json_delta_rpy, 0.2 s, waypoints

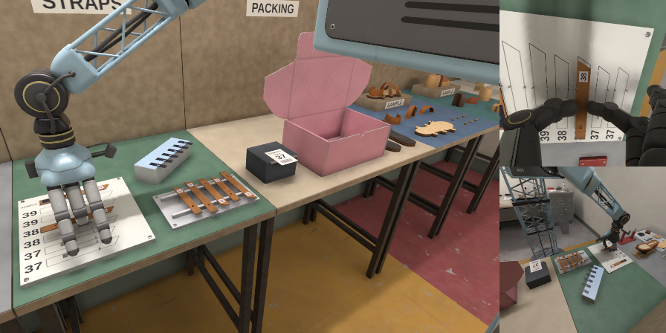R 655 347 41, -9 0 -100, -99 12 9, 12, tips 0 -19 158, 30 111 167, 0 16 160, -30 111 167. Base. Camera 12 442 496, 64 -60 -49, -66 -75 5

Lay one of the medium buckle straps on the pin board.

{"arm": {"position": {"x": 0.1, "y": 0.1, "z": -6.2}, "rotation": {"roll": -0.1, "pitch": 0.1, "yaw": -0.4}, "grip": 0.00, "thumb": {"thumb_x": 0.0, "thumb_y": 0.6, "thumb_z": -0.9}, "index": {"index_x": 0.0, "index_y": -0.3, "index_z": 0.2}, "middle": {"middle_x": 0.0, "middle_y": -2.1, "middle_z": -1.8}, "ring": {"ring_x": 0.0, "ring_y": -0.3, "ring_z": 0.2}}}
